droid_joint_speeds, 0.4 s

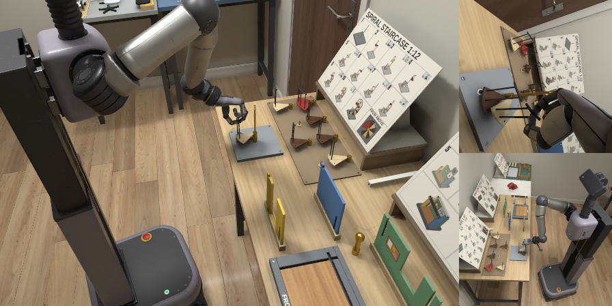R joints 119 2 30 122 55 74 -54, 446 -94 115, 12 -46 -88, 98 -8 17, 0, tips 15 31 90, 17 43 91, 5 37 53, -8 36 46. Torso joints 831. Base. Camera 39 -964 856, 29 69 -67, 90 -43 -5

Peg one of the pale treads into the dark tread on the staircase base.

[-0.04, -0.01, -0.02, -0.02, -0.02, 0.00, 0.03, 1.00, 0.000, 0.000, 0.000, 0.000, 0.000, 0.000, 0.000, 0.000, 0.000, 0.000, 0.000, 0.000, 0.000, 0.000, 0.000, 0.000]
